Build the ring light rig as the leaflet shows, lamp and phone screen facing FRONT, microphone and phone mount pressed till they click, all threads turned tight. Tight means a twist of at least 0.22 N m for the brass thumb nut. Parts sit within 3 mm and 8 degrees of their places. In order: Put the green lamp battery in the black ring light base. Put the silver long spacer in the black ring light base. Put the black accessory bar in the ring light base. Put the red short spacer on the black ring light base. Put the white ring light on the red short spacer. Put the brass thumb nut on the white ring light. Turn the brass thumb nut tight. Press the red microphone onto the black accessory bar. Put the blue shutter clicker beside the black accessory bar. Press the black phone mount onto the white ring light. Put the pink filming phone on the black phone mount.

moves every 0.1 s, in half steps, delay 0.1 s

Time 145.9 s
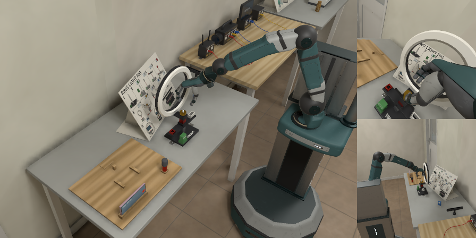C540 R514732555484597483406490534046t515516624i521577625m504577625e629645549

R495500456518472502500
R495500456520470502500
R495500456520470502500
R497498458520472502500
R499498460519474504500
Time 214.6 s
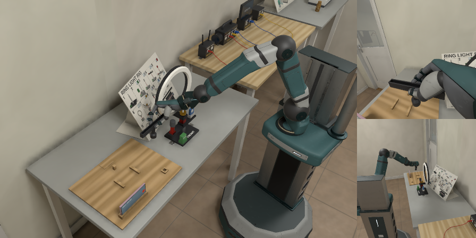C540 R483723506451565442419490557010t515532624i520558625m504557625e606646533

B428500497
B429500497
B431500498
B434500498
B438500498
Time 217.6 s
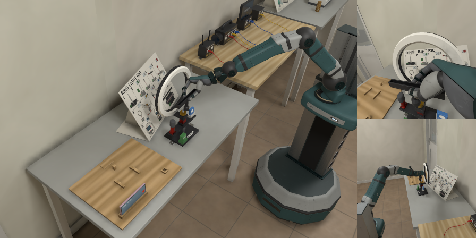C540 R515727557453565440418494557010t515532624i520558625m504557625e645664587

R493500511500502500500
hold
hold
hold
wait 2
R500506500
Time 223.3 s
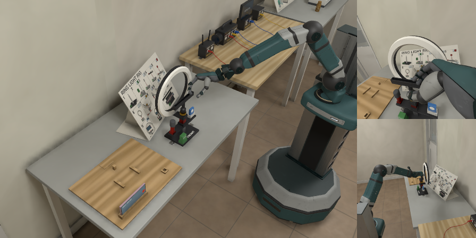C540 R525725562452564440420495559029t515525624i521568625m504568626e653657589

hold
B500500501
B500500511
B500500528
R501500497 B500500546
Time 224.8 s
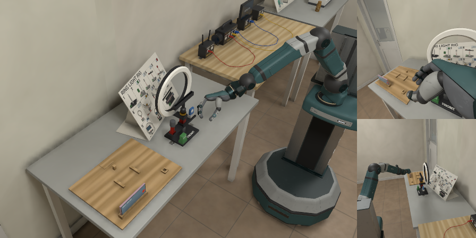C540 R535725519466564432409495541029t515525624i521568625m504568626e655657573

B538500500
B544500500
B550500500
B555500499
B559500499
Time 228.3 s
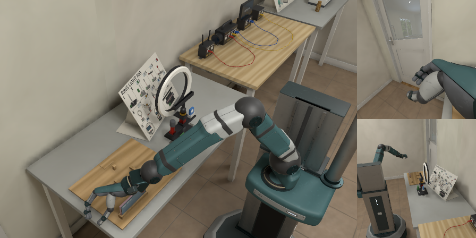C540 R439731398462566435411495546029t515525624i521568625m504568626e557655442

R527546585504510499500
R531548585504510498500
R533548585504512498500
R535548584504512498500
R537550582504512498500
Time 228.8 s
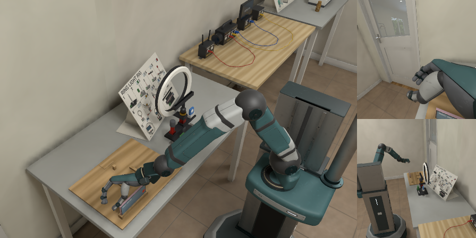C540 R446743420457568441416494554029t515525624i521568625m504568626e559653449

R540550580506510499500
R542550579506510499500
R542548575504512498500
R541546569504512498500
R535538554504508498500
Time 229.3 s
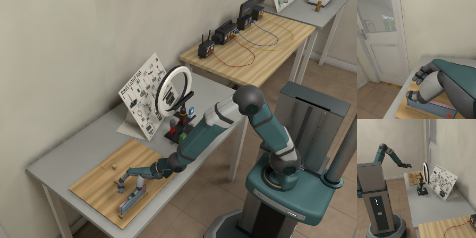C540 R457756441452570448422493562029t515525624i521568625m504568626e559653454

R527526539502506498500
R515514522
R505506509
R501502504
R500500502500500500500
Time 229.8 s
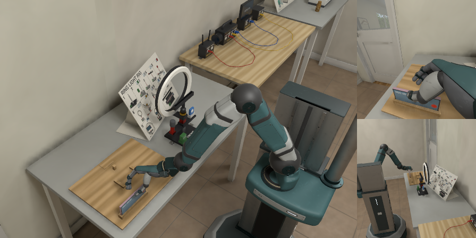C540 R462761448450572451424493565029t515525624i521568625m504568626e558653457

hold
hold
R500522500
R500546500
R498552500
R500544500502500500500
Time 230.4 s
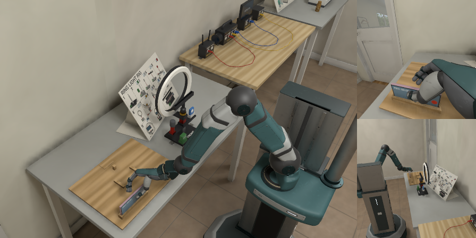C540 R462769448451572451424493565029t515525624i521568625m504568626e552658457

R500538502
R500532502500500500500
R500522500
hold
R502502500
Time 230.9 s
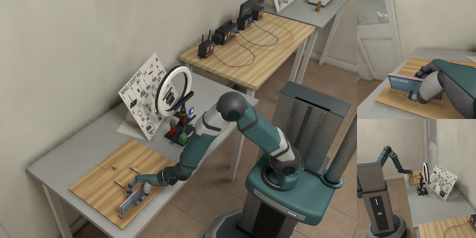C540 R462776448451572451424492565029t515525624i521568625m504568626e547662457

hold
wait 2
Rt500504500i500495500m500494499
hold
Ri500495500m500494500
Rt500503500i500495500m500495500
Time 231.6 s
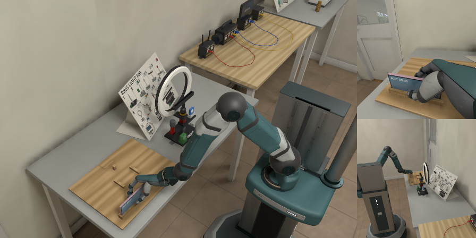C540 R462776448451572451424492565021t515528624i521564625m504563625e547662457

Rt500503500i500495500m500495500
Rt500503500i500495500m500495500
Rt500503500i500495500m500495500
Rt500504500i500495500m500495500
Rt500504500i500494500m500495500
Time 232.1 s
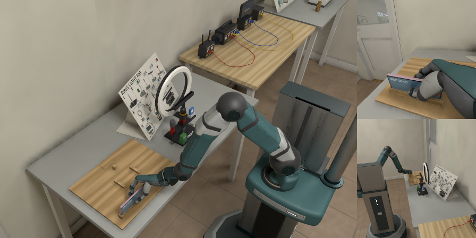C540 R462776448451572451424492565009t515533624i521556626m504556626e547662457

Rt500504501i500494500m500500499
Rt500502500i500498499m500498499
R500502500t501506498i499496497m500497498
Rt501511496i499492496m500494498
Rt501512496
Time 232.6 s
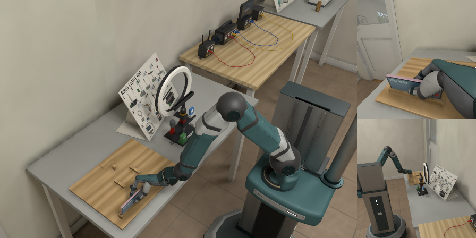C540 R462776448451572451424492565004t515535624i521553626m504554625e547662457

R500490500t501513496i500491497m501494498
R500474500
R500456500
R500442500
R500442500
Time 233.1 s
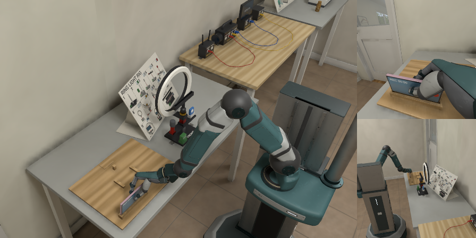C540 R462770448451572451424492565003t515535624i522552626m505554626e550659457

R500450500
R500468500
R500486500
R500496500
hold
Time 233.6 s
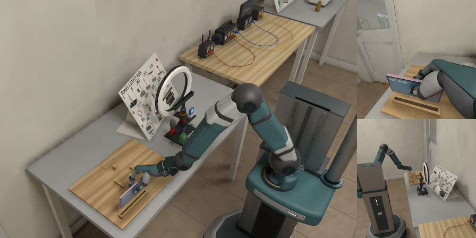C540 R462761448451572451424492565003t515535624i522552626m505554626e558653457

hold
B499500500
B494500500
B486500500
B477500500
B470500501
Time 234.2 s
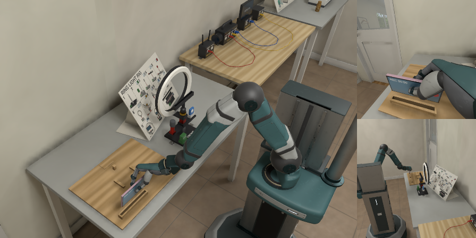C540 R464761451451572451424492565003t515535624i522552626m505554626e560653459

B463500501
B457500501
B450500501
Rt502514495 B445500501
B440500501
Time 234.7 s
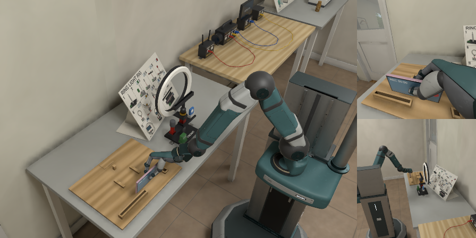C540 R479761471451572451424492565003t515535624i522552626m505554626e576653481

B436500501
B432500501
B429500501
B427500502
B427500502
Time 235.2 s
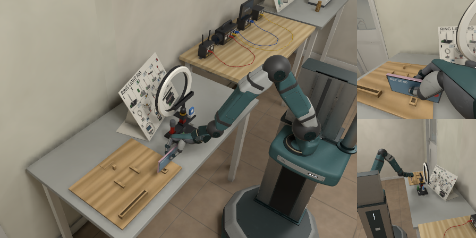C540 R501761500451572451424492564003t516535624i522553626m505554626e597653510

B427500501
B427500501
B428500501
B431500502
B435500501
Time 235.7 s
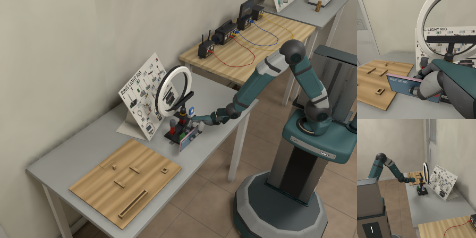C540 R524761530451572450424492564003t516535624i522553626m505554626e620653540

B439500501
B443500501
B448500501
B454500501
B461500501
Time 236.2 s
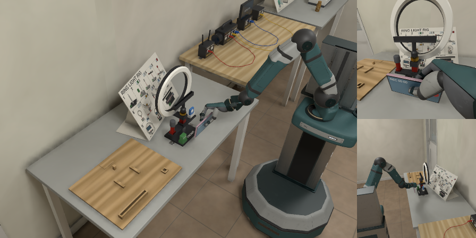C540 R541761553451572450423492564003t516535624i522553626m505554626e637653564

B468500501
B475500500
B482500500
B490500500
hold
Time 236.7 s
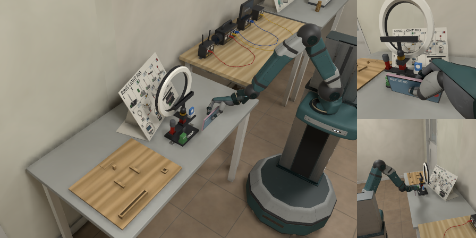C540 R548761563451572450423492564003t516535624i522553626m505554626e644653573

hold
hold
hold
hold
hold
R490476497
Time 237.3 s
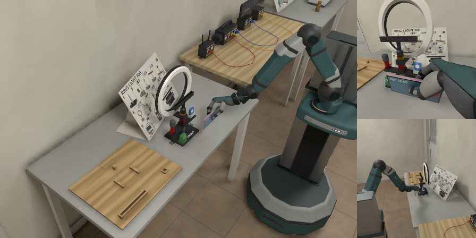C540 R548761563451572450423492564003t516535624i522553626m505554626e644653573

R477452492
R466430488498498500500
R458416486
R452408483498498500500
R452408481
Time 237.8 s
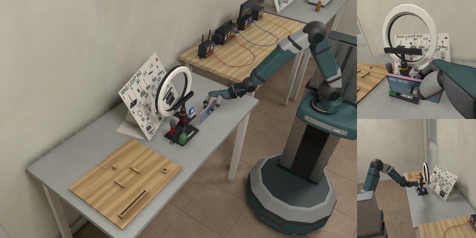C540 R540745560452571449423493563003t516535624i522553626m505554626e651649573

R448412482498498502500
R445414480498498502500
R441418480498498502500
R440426484
R442450500498502500500
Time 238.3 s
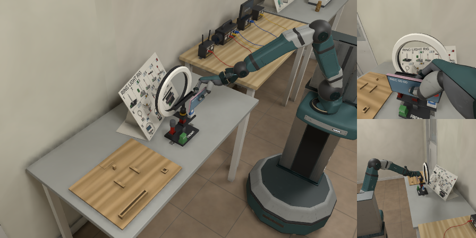C540 R525722555452570447422493562003t516535624i522553626m505554626e652649572

R446476518498504500500
R454492525498504502500
R467498526500504502500t503513496i498491496
R482500518
R493500509
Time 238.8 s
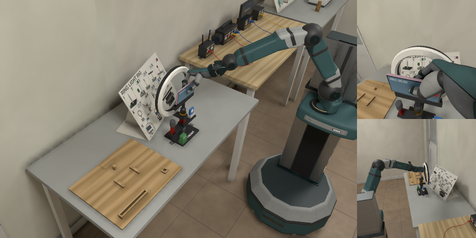C540 R513718559451570448423494564003t516535624i521553626m505554626e645653573

hold
hold
hold
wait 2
Rt501513496
hold
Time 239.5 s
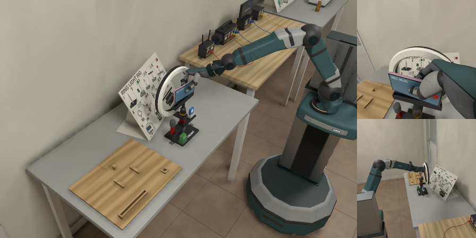C540 R513718559450570448424493564003t517535624i520553626m505553625e644653573

hold
R504500500505496508500
R506502497512492515500
R506502495514492517500
R504502496514492517500
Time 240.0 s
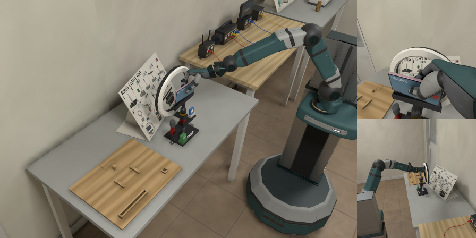C540 R514718559447569451422483560003t516535624i520553626m505553625e645653572

R502500498509494511500
R502500500505498506500
Rt500514495m500497498
hold
hold
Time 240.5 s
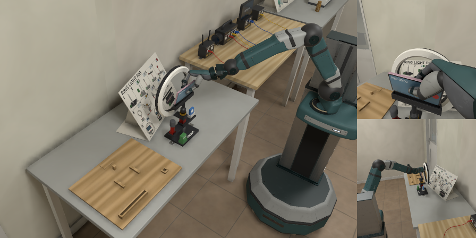C540 R514719559444568453422476557003t516535624i520553626m505553625e645652572

R500500498
R502502498
R502504500
R500504500
R500506500
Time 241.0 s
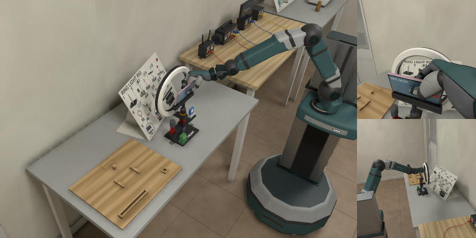C540 R514719559444568453422476557003t516535624i520553626m505554625e645653572

R500506500
hold
hold
hold
R502494500
R502490498
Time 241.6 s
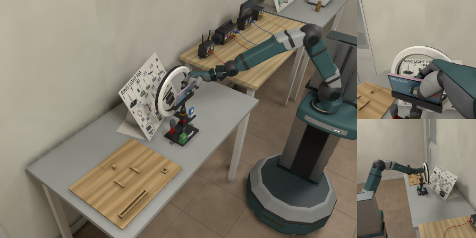C540 R514720559444568453422476557003t516535624i520553626m505554625e645653572

hold
R500494500
hold
hold
hold
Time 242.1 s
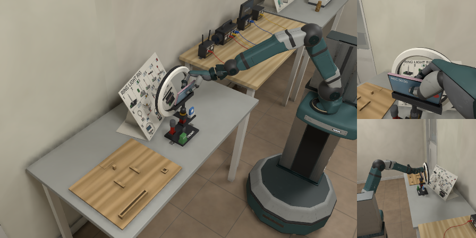C540 R514719559444568453422476557003t516535624i520553626m505554625e645653572

R498496500493502495500
R496494500489506491500
R496494500491504493500
R498496500496502496500
hold
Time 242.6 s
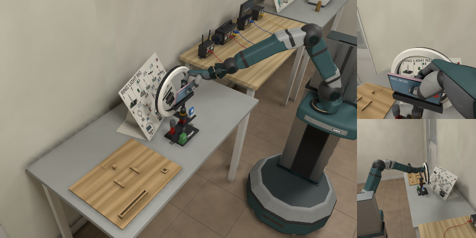C540 R513718559446568450422482560003t516535624i520553626m505554625e645653572

hold
R500502502
R500506502
hold
R500502500
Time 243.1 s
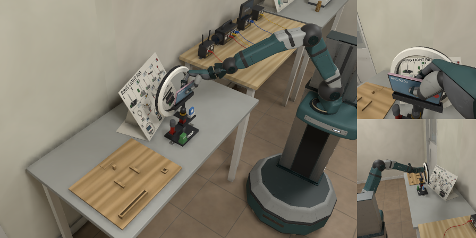C540 R513719559446568450422483561003t516535624i520553626m505554625e645653572

R500502500
hold
hold
R500500500
R502502500
R502502500
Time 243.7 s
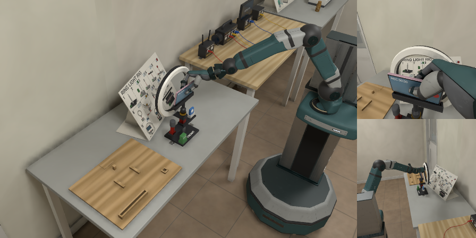C540 R513720559446568450422483561003t516535624i520553626m505554625e644653572

R502502500
R500502500
R500502500
R500500500
Rt500513496m499496499
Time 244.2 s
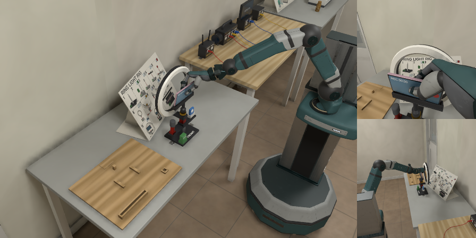C540 R513721559446568450422483561003t516535624i520553626m505554625e644653572

hold
hold
R502500504
R505504508500500498500
R503504506501500494500
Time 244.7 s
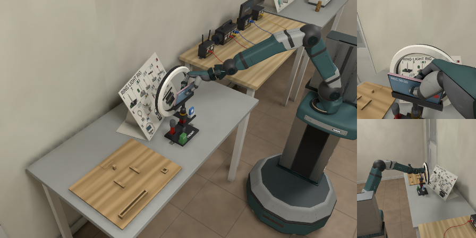C540 R514721560446568450423484561003t515535624i520553626m503554626e644653573

R498502502501500490500
R494502501501500488500
R494504501500500486500
R496506498499500490500
R496508498500500496500
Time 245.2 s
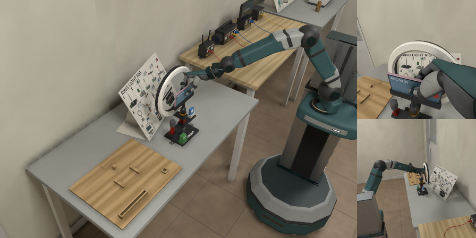C540 R513722560453574451421491561003t515535624i520553626m503554626e643654573

R498510500500500498500
R500510500
hold
R500502500
hold
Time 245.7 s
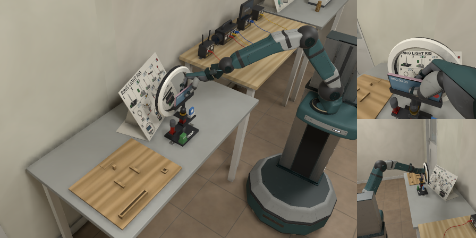C540 R512724560454574451421492561003t515535624i520553626m503554626e642655573

hold
Rt500510497i500493497m501497499
Rt500503499i500498499m500499500
Rt500499500i500501500m500501500
Rt500497500i499503500m499503500
Rt500495500i499505500m500505500
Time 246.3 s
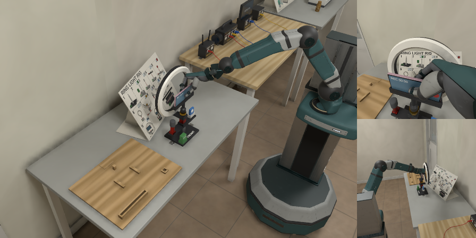C540 R512725560454574451421492561007t515533624i520555626m503555626e641655573

Rt500489500i500514499m500513499
Rt500493500i501511500m501510499
Rt500498500i501507500
Ri501501500
hold
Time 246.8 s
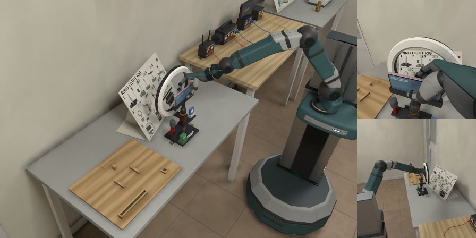C540 R512725560454574451421492561026t515526624i521567625m504567625e641655573

R500496498500500502500
R499482492499498508500
R498464484498498516500
R498454478498498520500
R499450476496498523500
R517456476496498519500
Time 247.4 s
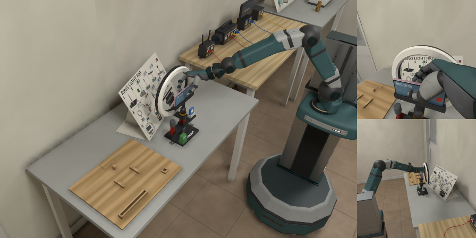C540 R512718557448569449422485560025t515527624i521566625m504567625e644654572

R542468475498496514500
R566478479499496508500
R583490489
R592496516500502500500
R595500540500506500500
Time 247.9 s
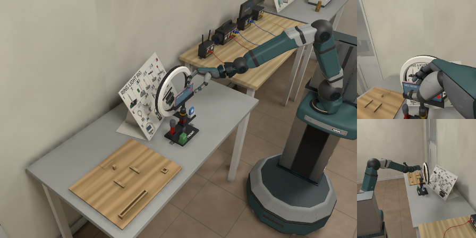C540 R524710552442561447422477559025t515527624i521566625m504567625e656647571

R594502552500508498500
R590502550500508498500
R573500540500508498500
R554500530500506498500
R528502517
